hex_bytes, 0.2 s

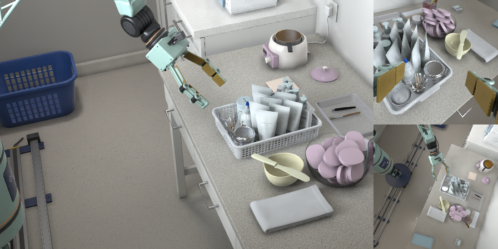R 7 1116 1609, 68 65 -34, -44 0 -90, 125. Camera 2098, -4 61 79, 100 7 0

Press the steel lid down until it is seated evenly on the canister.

done
